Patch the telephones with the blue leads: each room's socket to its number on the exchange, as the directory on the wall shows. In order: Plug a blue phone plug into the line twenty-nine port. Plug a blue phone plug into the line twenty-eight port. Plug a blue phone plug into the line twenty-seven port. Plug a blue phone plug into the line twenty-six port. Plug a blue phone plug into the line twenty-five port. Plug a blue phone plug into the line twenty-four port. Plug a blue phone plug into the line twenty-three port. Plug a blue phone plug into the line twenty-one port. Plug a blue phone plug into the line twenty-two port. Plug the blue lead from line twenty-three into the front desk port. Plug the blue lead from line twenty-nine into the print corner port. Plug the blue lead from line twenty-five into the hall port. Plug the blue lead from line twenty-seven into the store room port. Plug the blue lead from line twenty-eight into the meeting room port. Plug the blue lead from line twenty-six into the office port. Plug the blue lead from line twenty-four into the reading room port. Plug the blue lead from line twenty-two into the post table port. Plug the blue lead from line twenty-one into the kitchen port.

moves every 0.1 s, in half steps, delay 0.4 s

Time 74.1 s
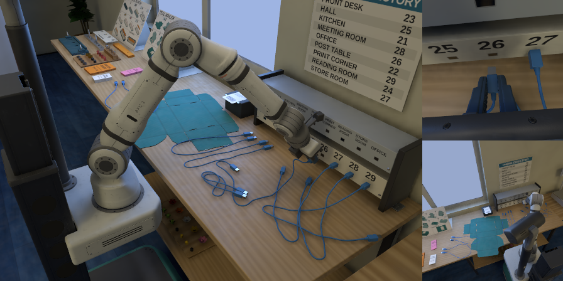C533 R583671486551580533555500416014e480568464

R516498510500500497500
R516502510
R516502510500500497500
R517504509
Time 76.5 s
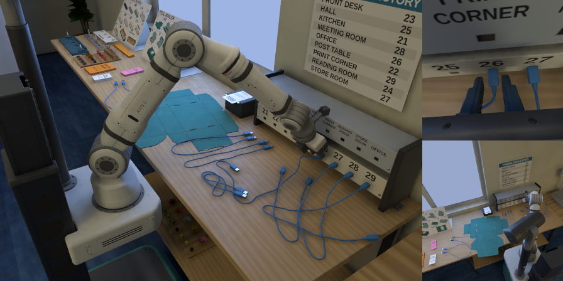C533 R586666488551580533555499416025e481568465

R420506482509534498500
R425506482507536499500
R426506484504538499500
R430506486503538500500
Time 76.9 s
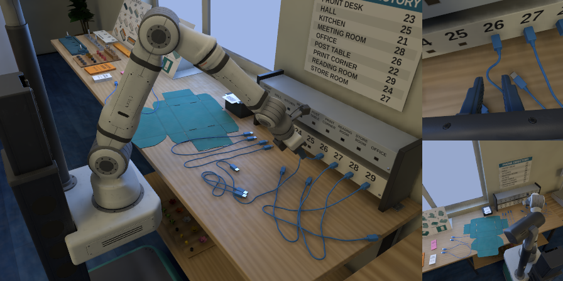C533 R569664483555580526539503408025e467560464

R430506486501538502500
R432506485498538504500
R429508484498538507500
R428508483499538511500
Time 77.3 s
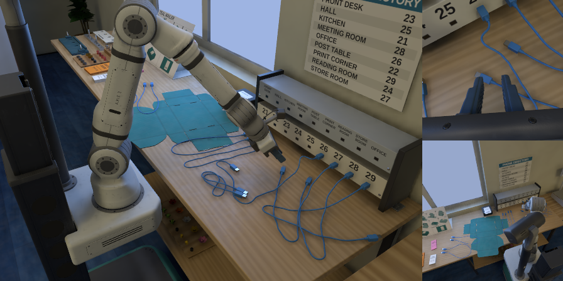C533 R553665480561578514513507401025e453555464

R426508484498536514500
R424506484500534516500
R418506483501534517500
R414510481502534519500
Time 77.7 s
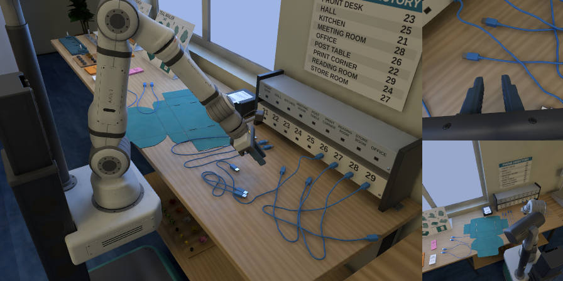C533 R538666476560580497485507401025e442552465

R416516480502532522500
R436526479502524519500
R468536482501512512500
R490534487
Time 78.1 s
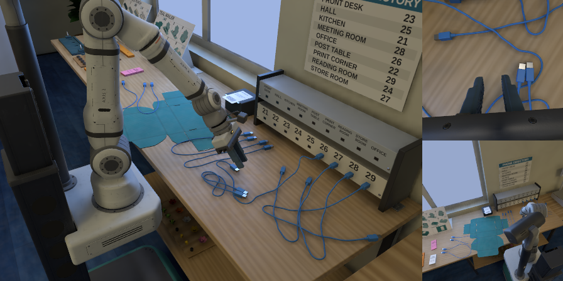C533 R522667473548586483460504408025e433551464

R501518494
hold
R500500500
hold
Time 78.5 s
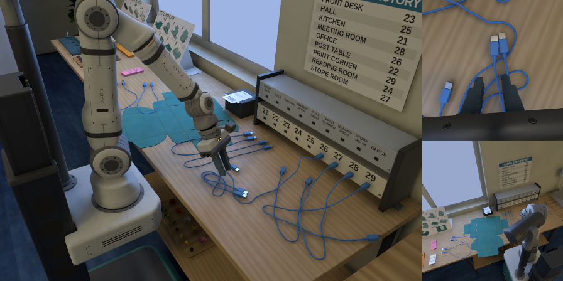C533 R510672469536591478448500415025e430550464

R503506498500502500488
R511516494500506500500
R515524490500508500500
R517530489500506500500
R514528489
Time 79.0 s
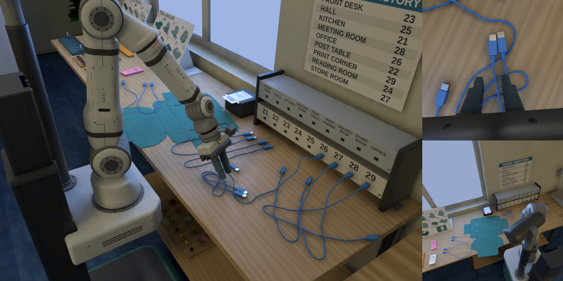C533 R510675468536591478448500415025e432551464

R511524491
R508516497
R502508499
hold
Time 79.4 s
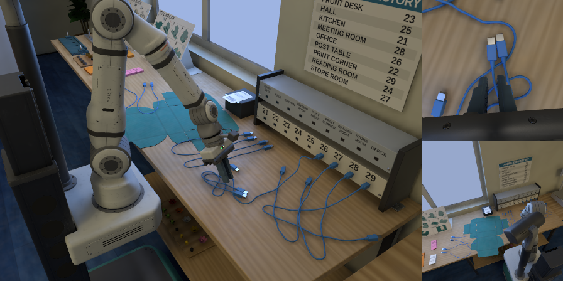C533 R513679467535591477444500417013e440552466

hold
hold
hold
R500500500500500500487
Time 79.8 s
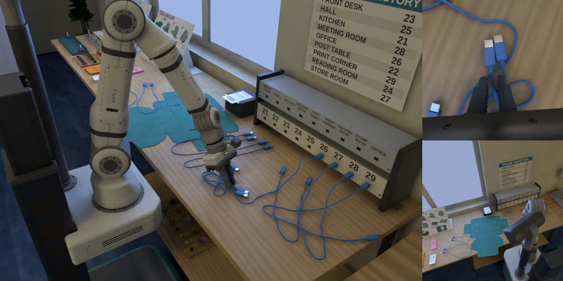C533 R515683466534591476444500417013e445553467

hold
hold
hold
R504492502
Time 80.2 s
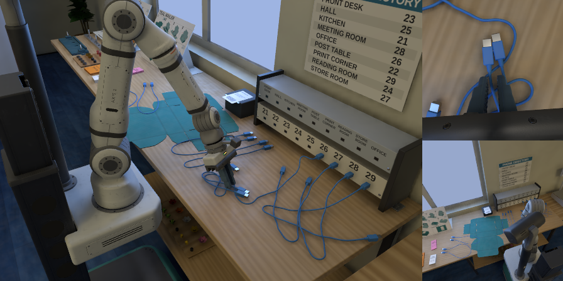C533 R515683466535591476444500417013e445553467

R509478505500498500500
R520476515500490500500
R534486527500476500500
R546498535500468500500
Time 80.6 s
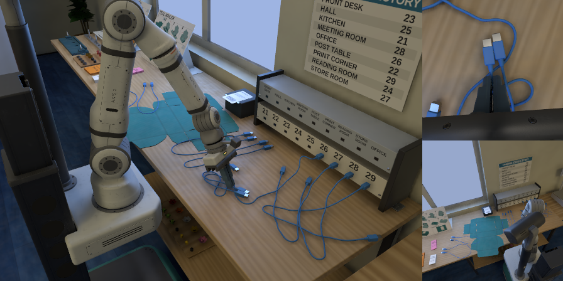C533 R515683466535591476444500417002e445553467

R548504536500466500500
R538510529502474499500
R522522518502486499500
R509522508
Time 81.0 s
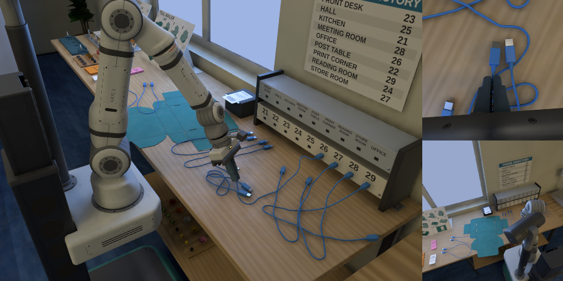C533 R520680470537591480454500411002e444552467

hold
hold
hold
hold
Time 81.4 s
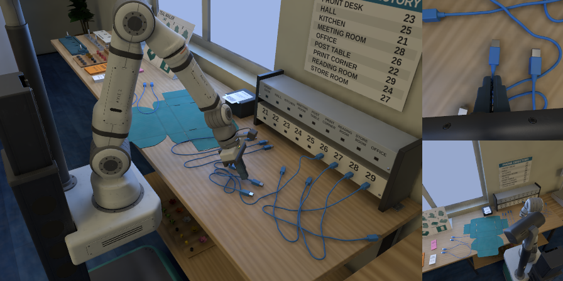C533 R527683475540591487468500405002e450554469

hold
R500500500500500500523
hold
hold
hold
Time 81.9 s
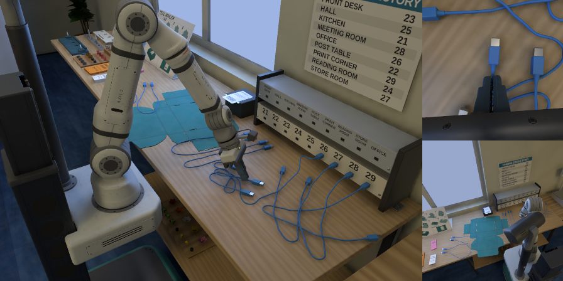C533 R527683475540591487468500405002e452555469

hold
hold
hold
hold
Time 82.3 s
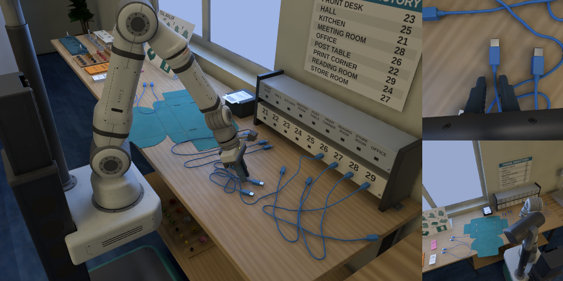C533 R527684475540591487468500405022e452555469

R514500492500502500495
R530500484500504500500
R545500477500506500500
R553498476499506498500
R554498475499508498500
R551498475499508498500
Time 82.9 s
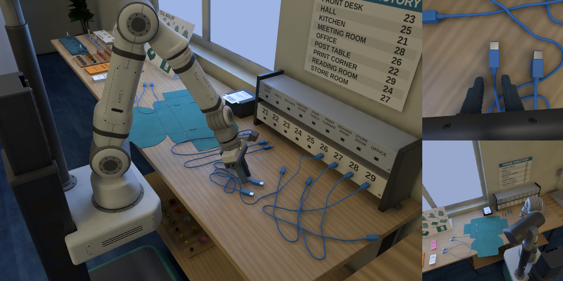C533 R528683475540591487468500405025e453555469

R544500478500506500500
R533500484500504500500
R508500497
R481500508
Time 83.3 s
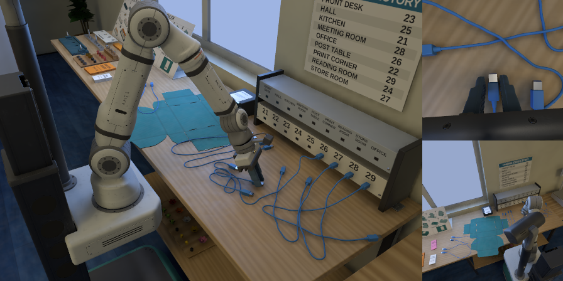C533 R540683469539591484462500407020e460557468

R461500515
R456500519
R459500519
R470500513
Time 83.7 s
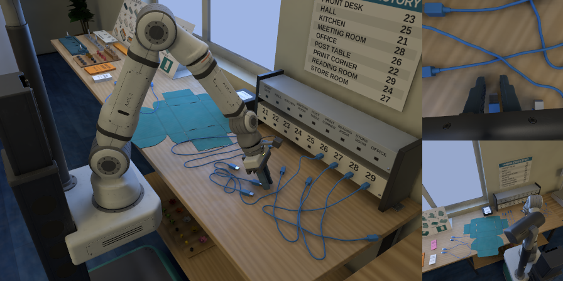C533 R545684466539591483460500408020e464559468

R483500508
hold
hold
hold
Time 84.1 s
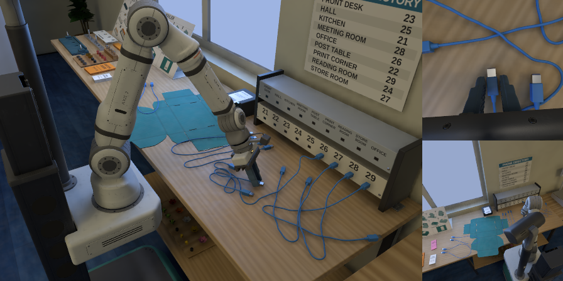C533 R537684470539590483460500408020e459557469

R499500498500500500480
hold
hold
hold
R498490501
